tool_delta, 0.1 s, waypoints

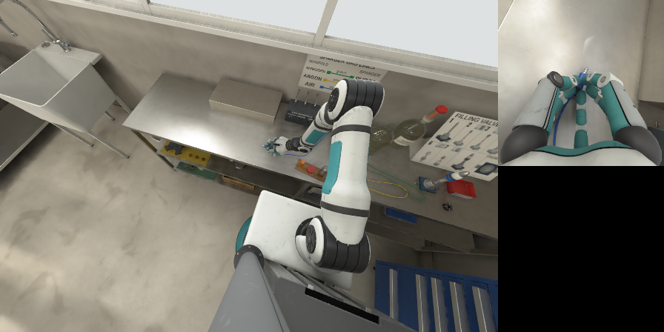R 126 885 516, -62 71 35, 66 22 72, 16, tips 0 -15 147, 15 -5 147, 10 13 147, -9 13 147, -16 -6 147. Base. Camera 908, 0 92 40, 100 0 0

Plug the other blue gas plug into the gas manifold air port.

R500500501500500500487t500504498i493502496m496495497r504494497l506502497 B500499500
